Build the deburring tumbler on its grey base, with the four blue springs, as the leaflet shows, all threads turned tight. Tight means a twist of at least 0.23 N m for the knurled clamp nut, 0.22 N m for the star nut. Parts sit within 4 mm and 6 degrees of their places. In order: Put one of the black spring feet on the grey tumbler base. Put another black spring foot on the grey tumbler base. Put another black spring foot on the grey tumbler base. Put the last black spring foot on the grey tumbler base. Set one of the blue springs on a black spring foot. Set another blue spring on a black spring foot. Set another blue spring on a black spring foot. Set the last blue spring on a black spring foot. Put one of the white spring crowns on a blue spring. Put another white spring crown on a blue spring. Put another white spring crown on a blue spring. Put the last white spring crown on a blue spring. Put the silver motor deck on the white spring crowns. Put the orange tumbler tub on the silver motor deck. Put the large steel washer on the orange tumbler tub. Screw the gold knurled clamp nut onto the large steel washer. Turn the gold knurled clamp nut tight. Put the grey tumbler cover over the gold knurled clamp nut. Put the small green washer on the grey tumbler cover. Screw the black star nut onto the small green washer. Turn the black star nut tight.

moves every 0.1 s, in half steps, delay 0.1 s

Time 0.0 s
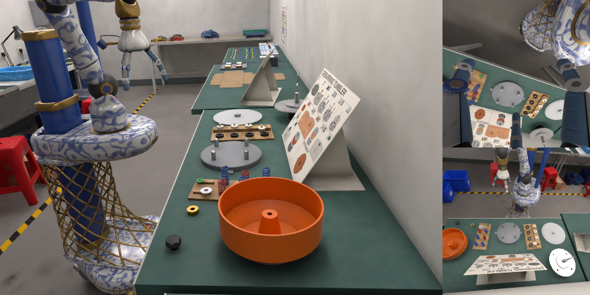C524 R432551506500600500523500597142t500418647i571541647m429541647e361490545

hold
R500496500
R500484500e500484500
R500468500e500466500
R500456500e500456500
R500448500e500456500
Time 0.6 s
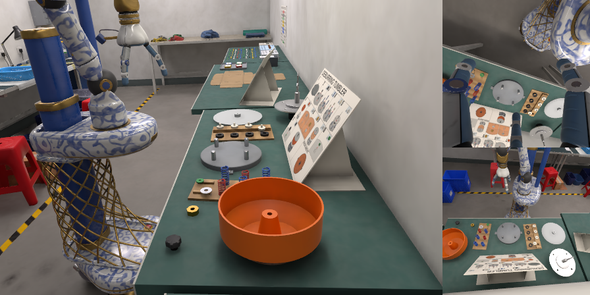C524 R432546506500600500523500597142t500418647i571541647m429541647e361487545

R500450500e500458500
R500456500e500458500
R500458500e500458500
R500458500e500458500
R500460500e500458500
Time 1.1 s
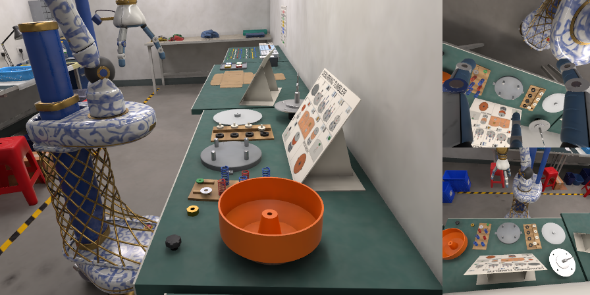C524 R432533506500600500523500597142t500418647i571541647m429541647e361475545

R500458500e500458500
R500460500e500458500
R500470500e500458500
R500486500e500474500
hold
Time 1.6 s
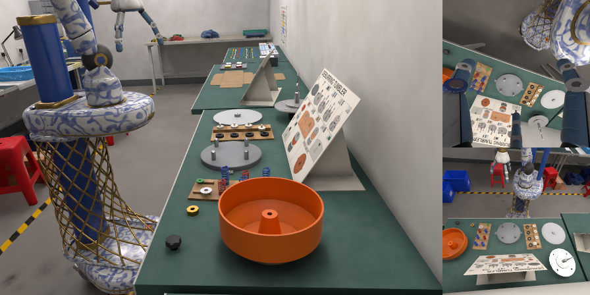C524 R432524506500600500523500597142t500418647i571541647m429541647e361463545

hold
hold
R500498500
hold
B502497501
B505491502
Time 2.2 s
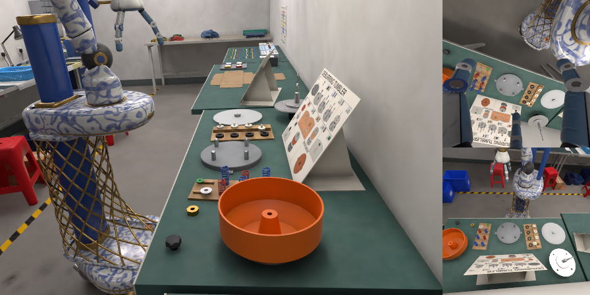C524 R432524506500600500523500597142t500418647i571541647m429541647e361463545

B510482505
B515474507
B520467509
B523460510
B527454512
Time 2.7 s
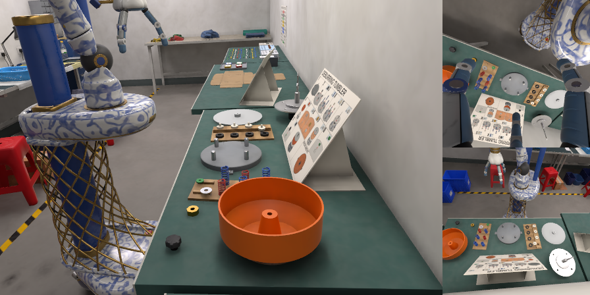C524 R438524494500600500521500598142t500418647i571541647m429541647e365463533

B530449514
B532446514
B534443515
B534442515
B534441516
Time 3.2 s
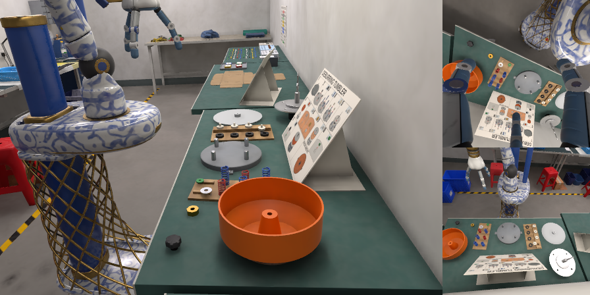C524 R452524465500600500516500599142t500418647i571541647m429541647e377463502

B534442515
B533445515
B530449514
B527453512
B524458511
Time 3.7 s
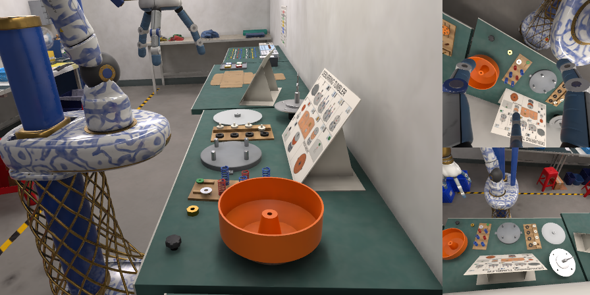C524 R469524437500600500510500599142t500418647i571541647m429541647e392463469

B521465509
B517472508
B512479505
B506488503
hold
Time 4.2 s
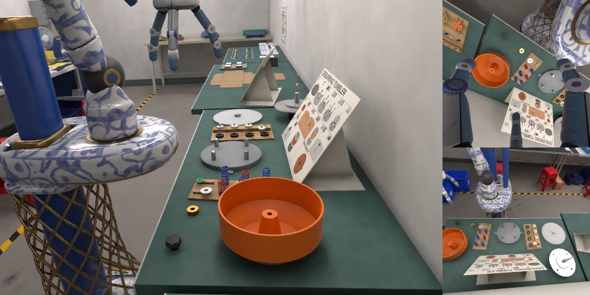C524 R478524422500600500507500600142t500418647i571541647m429541647e401463450

R499498504
hold
hold
hold
hold
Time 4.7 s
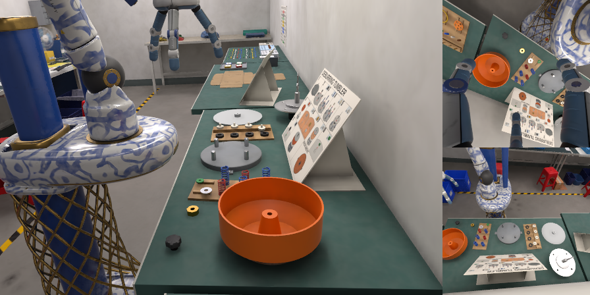C524 R478524422500600500507500600142t500418647i571541647m429541647e402463449

R504510518t500504500i497498500m503498500
R507522535t500509500i492495500m508495500
R509532555t500512500i490494500m510494500
R512538567t500510500i491495500m509495500
R516546578t500507500i491495500m509495500
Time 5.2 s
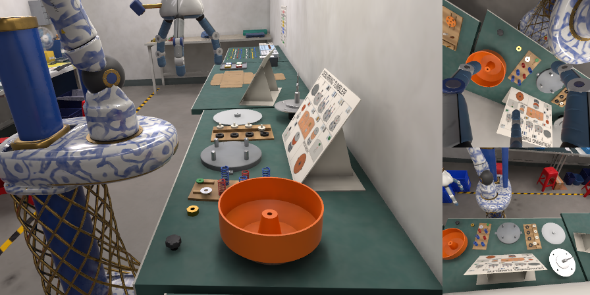C524 R480529431500600499507501600126t500429647i562535647m438535647e401462450

R518552586t500505500i491495500m509495500
R516552589t500505500i491495500m509495500
R516552589t500506500i491495500m509495500
R516554589t500507500i491495500m509495500
R518554588t500508500i491495500m509495500
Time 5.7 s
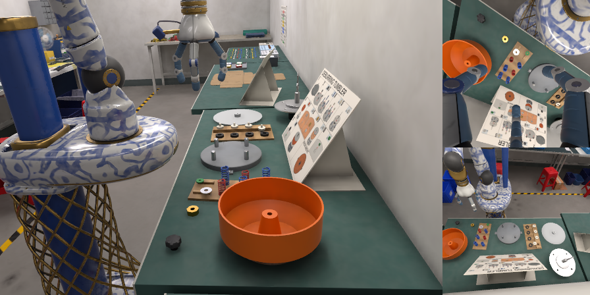C524 R485544455500600499507501600100t500439647i548528647m451528647e406460455

R518552588t500508500i490494500m510494500
R518552588t500508500i490494500m510494500
R516552589t500508500i490494500m510494500
R518552588t500508500i489494500m511494500
R518554588t500510500i490494500m510494500
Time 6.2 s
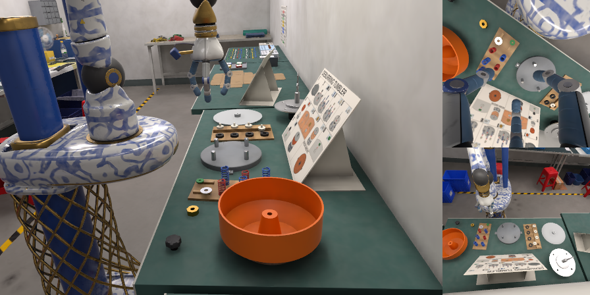C524 R490559479500600499507501600069t500451647i534520647m466520647e418458466

R518554588t500512499i495497499m505497499
R518552588t500512499i496498499m504498499
R520552586t500503499
R520554588502500498500t500505499i489494497m511494497
R520554588t500501500i499499500m501500500e542526583
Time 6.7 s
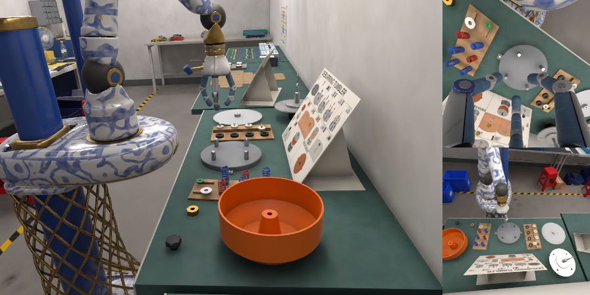C524 R494574503499600499507501600048t500464646i526515646m474515646e432459485

R520554590t500504501
R520554590t500503501
R520554588t500504501
R520554588t500508497i490494496m510494496
R520554590502500498500t500501500i501501501m499500501
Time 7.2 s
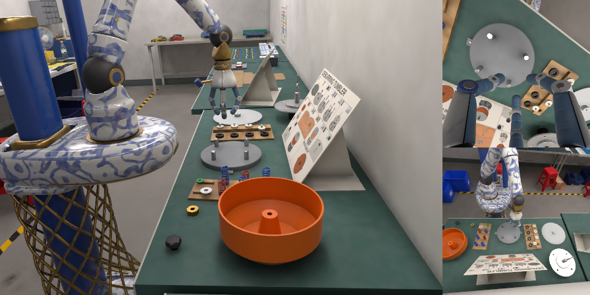C524 R499589527500600499507501600042t500470647i525514646m475515646e443468507

R520556588m498501501
R520556588
R520556586e521558563
R517548574i501500500
R514538556
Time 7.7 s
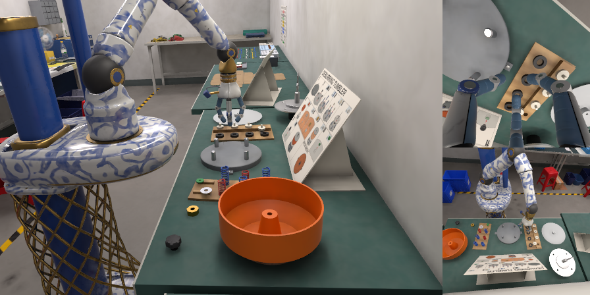C524 R504605550500600499507501600042t500470647i525515647m475515646e451483525

R510528537
R507520523
R502510512
hold
hold
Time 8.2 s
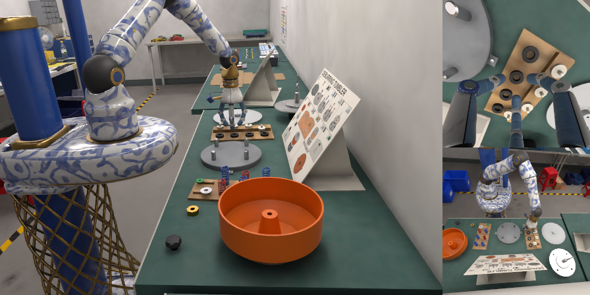C524 R506611558500600500507500600043t500470647i526514647m475515646e454491531

hold
hold
R504508501
R507520503
R507536503
R507546503
